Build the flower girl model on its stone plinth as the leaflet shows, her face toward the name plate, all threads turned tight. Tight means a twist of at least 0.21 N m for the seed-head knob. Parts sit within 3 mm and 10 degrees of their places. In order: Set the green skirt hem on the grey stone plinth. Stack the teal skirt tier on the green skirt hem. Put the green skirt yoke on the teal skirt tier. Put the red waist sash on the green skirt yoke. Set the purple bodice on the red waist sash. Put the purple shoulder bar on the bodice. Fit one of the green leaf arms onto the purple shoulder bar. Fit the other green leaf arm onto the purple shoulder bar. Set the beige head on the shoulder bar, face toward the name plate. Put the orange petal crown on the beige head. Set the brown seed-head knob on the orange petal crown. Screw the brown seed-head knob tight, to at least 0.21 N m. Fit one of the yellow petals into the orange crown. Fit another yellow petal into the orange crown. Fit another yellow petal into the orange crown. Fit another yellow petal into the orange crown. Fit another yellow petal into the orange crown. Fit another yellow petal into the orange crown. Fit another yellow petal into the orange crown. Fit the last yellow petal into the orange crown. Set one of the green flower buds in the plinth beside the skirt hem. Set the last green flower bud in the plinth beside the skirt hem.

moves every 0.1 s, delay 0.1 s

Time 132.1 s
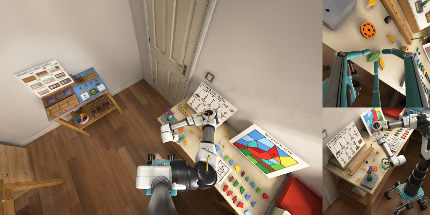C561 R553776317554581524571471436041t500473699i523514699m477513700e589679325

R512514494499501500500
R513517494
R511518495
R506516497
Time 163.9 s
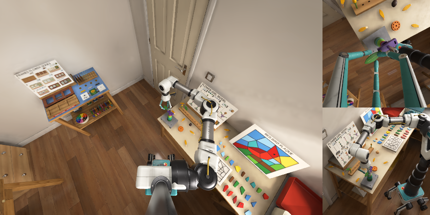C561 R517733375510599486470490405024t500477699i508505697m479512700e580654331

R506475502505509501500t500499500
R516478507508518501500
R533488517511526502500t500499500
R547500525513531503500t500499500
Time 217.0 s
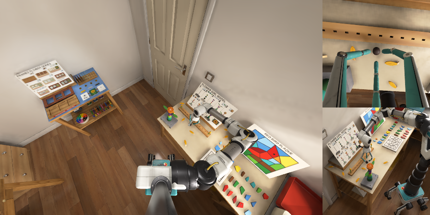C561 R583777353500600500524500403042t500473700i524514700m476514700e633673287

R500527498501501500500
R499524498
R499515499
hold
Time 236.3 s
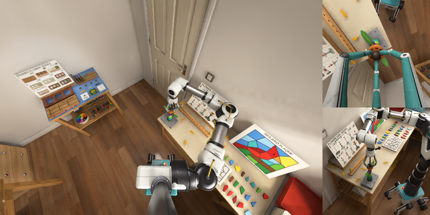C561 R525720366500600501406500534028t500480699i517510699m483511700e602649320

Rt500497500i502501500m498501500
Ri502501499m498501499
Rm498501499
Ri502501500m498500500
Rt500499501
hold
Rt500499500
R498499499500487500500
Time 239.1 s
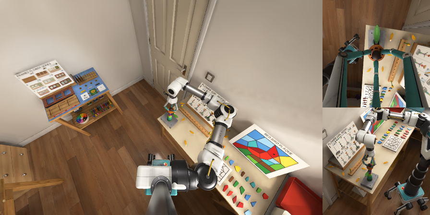C561 R525720366500600499592500540036t500475699i521512699m479512699e601652321

R499499499500428500500
R499499499500429500500
R499498498500429500500
R498498498500428500500e502500499
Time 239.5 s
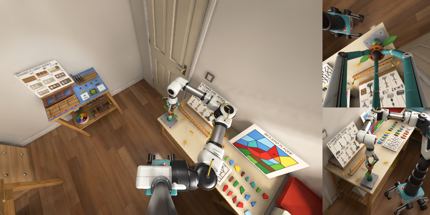C561 R525720366501600500527500596036t500475699i521512699m479512699e601653321

R498499499500428500500
R499499499500441500500
R499498499500465500500
hold
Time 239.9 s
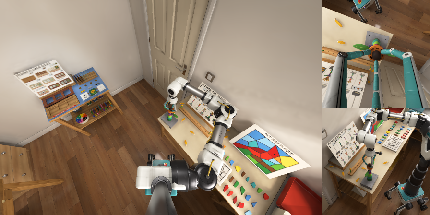C561 R525719366501600500446500584036t500475699i521512699m479512699e601652321

hold
hold
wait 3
R498500499
hold
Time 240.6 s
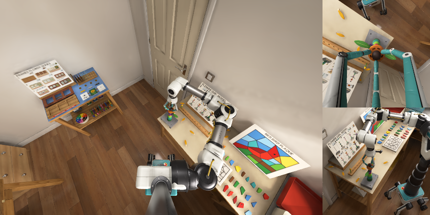C561 R525719366501600500436500577036t500475699i521512699m479512699e601652321

hold
hold
Rt500502500i498499500m502499500
R499499499t500504500i496498500m504498500
Rt500504500m504498500
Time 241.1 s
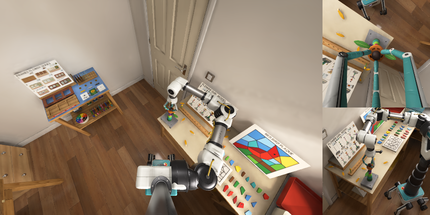C561 R525719366501600500436500577033t500476699i520511699m480511699e601652321

Rt500504500i497498500m504498500
Rt500504500i497498500m503498500
Rt500503499i496498499m505497498
R499499499500504500500t500505498i492496497m508495497
R499499499500523500500m508495497
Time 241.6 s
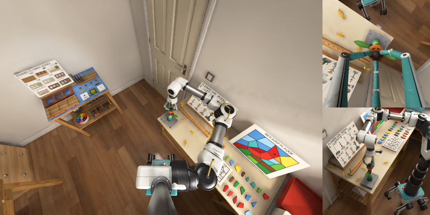C561 R525719366501600500436500577026t500481699i517509699m484510699e601652321

R499499499500544500500
R499499499500559500500e500497500
R499499499500565500500
R499498499500566500500
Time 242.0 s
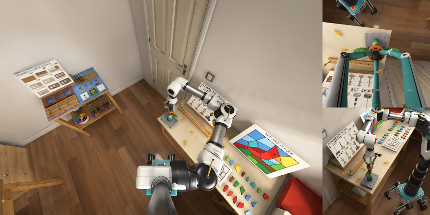C561 R525719366501600500484500599025t500481699i517509699m484510699e601652321

R499498499500567500500
R499499499500567499500
R499499499500567499500
R499499499500566499500
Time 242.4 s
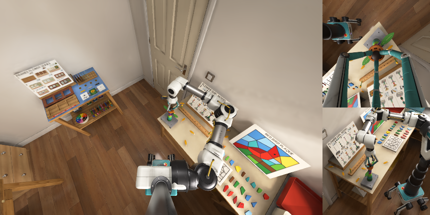C561 R525719366501600499561500579025t500481699i517509699m484510699e601651321

R499499499500566500500
R499498499500566500500i492498498
R499498499500567500500e503497498
R499499499500567500500
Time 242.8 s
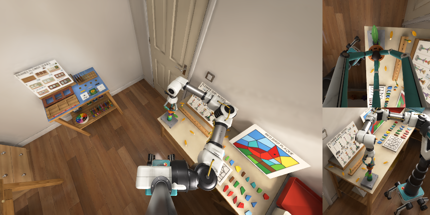C561 R525719366500600499600500509025t500481699i516509699m484510699e601651321

R499499498500567500500
R499499498500567500500
R499498499500566499500
R499498499500566499500
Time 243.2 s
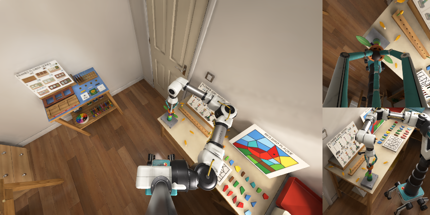C561 R525720366499600499574500433025t500481699i516509699m484510699e601652321

R498499499500566499500
R499499499500567500500i492498498m506494498e503496499
R499499499500567500500
R499498499500567500500
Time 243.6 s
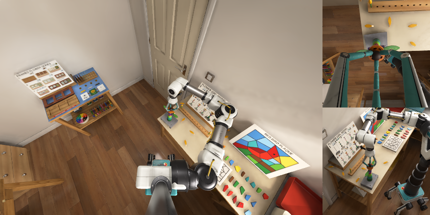C561 R525720366499600500502500400025t500481699i516509699m484510699e601651321

R498498499500567500500
R498499499500567500500
R498499499500566500500
R498499499500566500500
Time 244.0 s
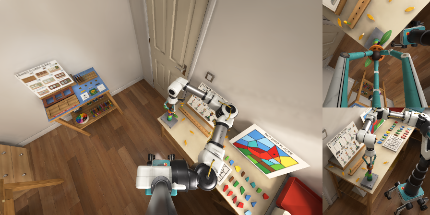C561 R525720366499600501428500431025t500481699i516509699m484509699e602650321

R498499499500567500500
R499499499500567500500
R499499499500563500500
R499499499500544500500
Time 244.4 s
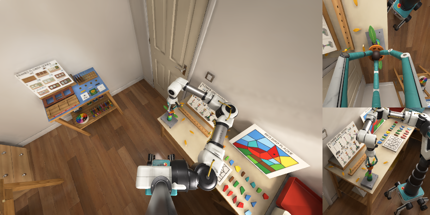C561 R525720366500600501400500506025t500481699i516509699m484509699e602650321

Re500496500
hold
hold
hold
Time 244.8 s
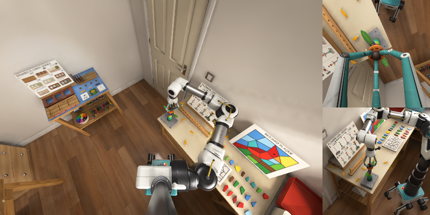C561 R525720366500600501406500533025t500481699i516509699m484509699e602649321

Rt500503499i494498498m505496498
Rt500501500i498499500m502499500
Rt500499500i501500500m499500500
Rt500499500i501501500m499501500
Rt500498500i501501500m498501500
Rt500498500i502502500m498501500
R499498499t500498500m498501500
Ri502501500m497501500
Rt500499500m498501500
Rt500498500i501501500
R499499499500496499500i501501500
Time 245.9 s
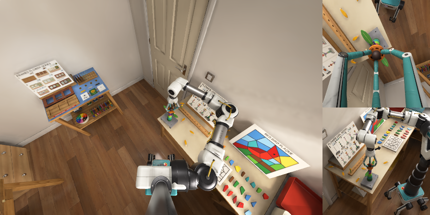C561 R525720366500600501406499533034t500477699i520511699m479512700e602649321

R499499499500476499500t500499501
R498499499500453500500
R498499499500436500500
R499499499500430500500e502503499
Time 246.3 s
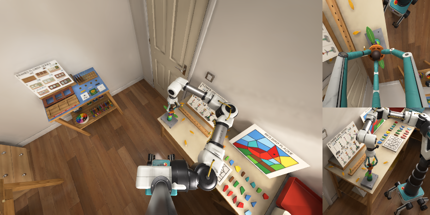C561 R525720366500600501400500498036t500475700i521512699m479512700e602649321

R499499499500429500500
R499499499500428500500
R499499499500428500500
R499499499501428500500
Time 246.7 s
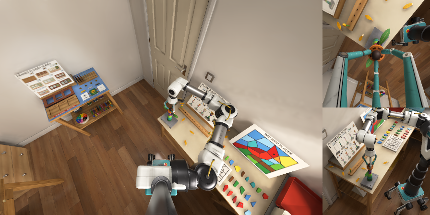C561 R525721366499600500438500422036t500475700i521512699m479512700e602651321

R499499499501429500500e501500500
R499499498500429500500
R499498499500428500500
R499498499500428500500
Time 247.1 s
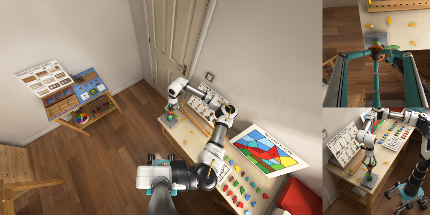C561 R525720366499600499521500402036t500475700i521512699m479512700e602651321

R499499499501428500500
R498499499501428500500
R498499499500428500500
R499499499500429500500e500499500
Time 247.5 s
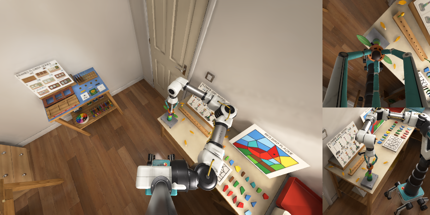C561 R525720366500600499589500455036t500475700i521512699m479512700e601652321

R499499499500429500500
R499499499500428500500
R499499498500428500500
R499499499500428500500
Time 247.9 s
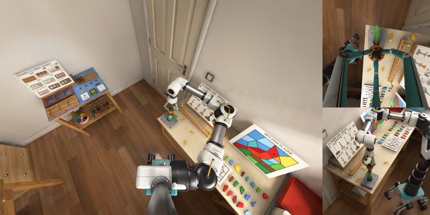C561 R525720366500600499592500540036t500475700i521512699m479512700e601652321

R499499499500429500500
R499499498500429500500
R498499498500428500500
R498498499500428500500
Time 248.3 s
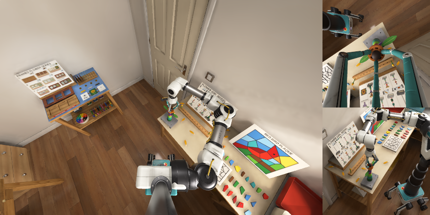C561 R525720366501600500527500596036t500475700i521512699m479512700e601653321

R499498499500428500500e502500499
R499499499500432500500
R499499499500453500500
R499498499500476500500
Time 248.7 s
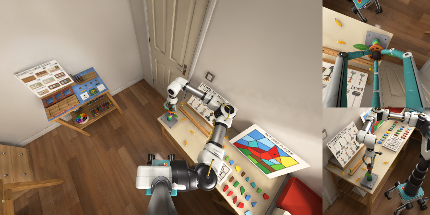C561 R525719366501600500445500584036t500475700i521512699m479512700e601652321

hold
hold
hold
R498500498t500504500i498499500m503499500
R498500498500504500500t500506500i496498500m505498500
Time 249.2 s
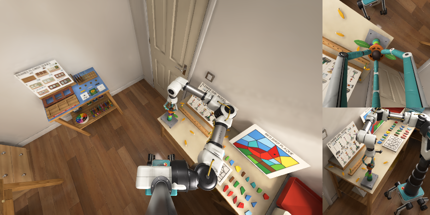C561 R525719366501600500435500576036t500475700i521512699m479512700e601652321

R498500498500523500500t500506500i496498500m505498500
R499499499500545500500t500504500i496498500m504498500
R499499499500560500500t500503499i499499500m502498499
R498499499500565500500t500506498i494497498m506495498e500498500
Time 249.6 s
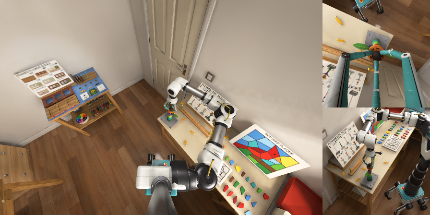C561 R525719366501600500456500590027t500481700i518510699m483511700e601652321

R498499499500566500500i492497497m507494497
R498499499500566500500i493497498
R499499499500567500500i494497499
R499499499500567500500m506494498
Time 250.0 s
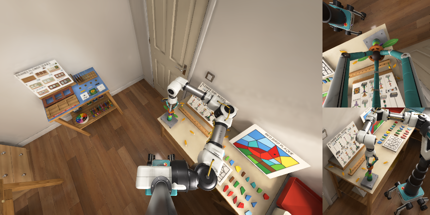C561 R525719366501600499534500594025t500482700i516510699m484511699e601651321

R499499499500567499500
R499499499500567499500
R499499499500567499500e503497498
R499499499500567500500t500506498i493497497m507493497
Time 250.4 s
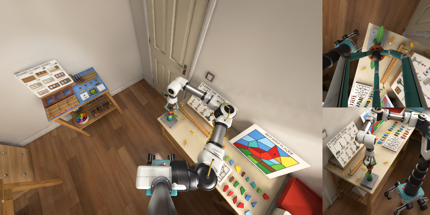C561 R525719366500600499592500539025t500482700i517510699m484511699e601652321

R499499499500566500500i492497497
R499499499500566500500t500507498
R499499499500567500500
R499499498500567500500m507492497
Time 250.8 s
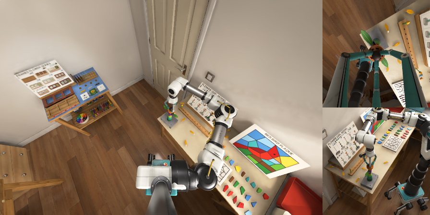C561 R525720366499600499591500459024t500482699i516510699m484510699e601651321

R499499498500567499500
R499499498500566499500i492496498m508492497
R498498499500566499500e502495500
R499498499500567500500m508493497
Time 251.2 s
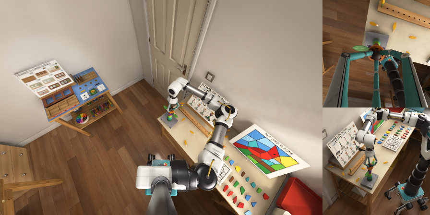C561 R525720366499600499532500405024t500482699i516510699m484510699e602651321

R499499499500567500500
R499499499500567500500
R498499499500567500500
R498499499500567500500
